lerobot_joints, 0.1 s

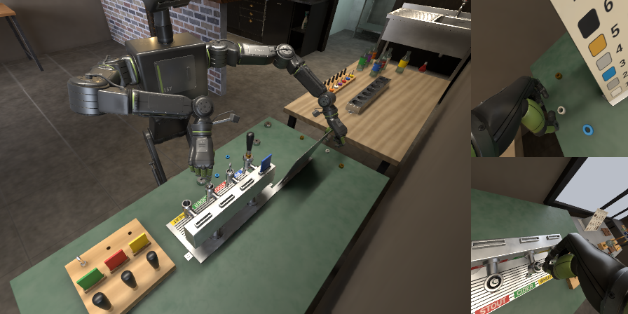R joints 106 21 -108 101 -114 87 -68, 523 -80 1009, 1 1 -100, 87 -50 0, 0, tips 15 38 125, 16 56 126, 7 44 67, -10 41 59, -22 40 54. L joints 81 72 -110 62 109 -27 -11, 513 596 852, 1 -1 -100, -99 -14 0, 18, tips 17 -24 106, 17 -70 108, 6 -43 74, -10 -40 66, -21 -39 59. Torso joints 441. Base. Camera 1001 -297 1590, -60 40 -69, 53 85 3
{"right_j1.pos": 105.6, "right_j2.pos": 21.4, "right_j3.pos": -108.0, "right_j4.pos": 101.5, "right_j5.pos": -113.8, "right_j6.pos": 87.1, "right_j7.pos": -68.1, "right_grip.pos": 0, "right_thumb_x.pos": 14.8, "right_thumb_y.pos": 37.7, "right_thumb_z.pos": 125.0, "right_index_x.pos": 16.0, "right_index_y.pos": 55.9, "right_index_z.pos": 125.9, "right_middle_x.pos": 6.7, "right_middle_y.pos": 44.1, "right_middle_z.pos": 66.7, "right_ring_x.pos": -9.9, "right_ring_y.pos": 41.3, "right_ring_z.pos": 59.4, "right_little_x.pos": -21.5, "right_little_y.pos": 40.4, "right_little_z.pos": 53.6, "left_j1.pos": 81.1, "left_j2.pos": 72.5, "left_j3.pos": -110.0, "left_j4.pos": 61.6, "left_j5.pos": 109.5, "left_j6.pos": -26.7, "left_j7.pos": -10.6, "left_grip.pos": 18, "left_thumb_x.pos": 17.0, "left_thumb_y.pos": -24.1, "left_thumb_z.pos": 106.4, "left_index_x.pos": 17.0, "left_index_y.pos": -69.9, "left_index_z.pos": 107.8, "left_middle_x.pos": 6.3, "left_middle_y.pos": -43.4, "left_middle_z.pos": 73.9, "left_ring_x.pos": -10.0, "left_ring_y.pos": -39.8, "left_ring_z.pos": 65.8, "left_little_x.pos": -21.1, "left_little_y.pos": -38.8, "left_little_z.pos": 59.1, "t1.pos": 440.6, "forward.pos": 0.0, "left.pos": 0.0, "turn_left.pos": 0.0}

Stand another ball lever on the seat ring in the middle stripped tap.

{"right_j1.pos": 104.9, "right_j2.pos": 21.2, "right_j3.pos": -108.4, "right_j4.pos": 101.4, "right_j5.pos": -114.4, "right_j6.pos": 86.7, "right_j7.pos": -67.7, "right_grip.pos": 0, "right_thumb_x.pos": 15.9, "right_thumb_y.pos": 44.1, "right_thumb_z.pos": 123.3, "right_index_x.pos": 17.0, "right_index_y.pos": 49.2, "right_index_z.pos": 123.8, "right_middle_x.pos": 6.6, "right_middle_y.pos": 44.0, "right_middle_z.pos": 66.5, "right_ring_x.pos": -10.4, "right_ring_y.pos": 40.9, "right_ring_z.pos": 60.0, "right_little_x.pos": -20.7, "right_little_y.pos": 40.3, "right_little_z.pos": 54.1, "left_j1.pos": 81.1, "left_j2.pos": 72.5, "left_j3.pos": -110.0, "left_j4.pos": 61.6, "left_j5.pos": 109.5, "left_j6.pos": -26.7, "left_j7.pos": -10.6, "left_grip.pos": 19, "left_thumb_x.pos": 17.0, "left_thumb_y.pos": -23.3, "left_thumb_z.pos": 106.5, "left_index_x.pos": 17.0, "left_index_y.pos": -70.0, "left_index_z.pos": 107.7, "left_middle_x.pos": 6.3, "left_middle_y.pos": -43.4, "left_middle_z.pos": 74.0, "left_ring_x.pos": -10.0, "left_ring_y.pos": -39.8, "left_ring_z.pos": 65.8, "left_little_x.pos": -20.8, "left_little_y.pos": -38.8, "left_little_z.pos": 59.2, "t1.pos": 440.6, "forward.pos": 0.0, "left.pos": -0.1, "turn_left.pos": 0.0}
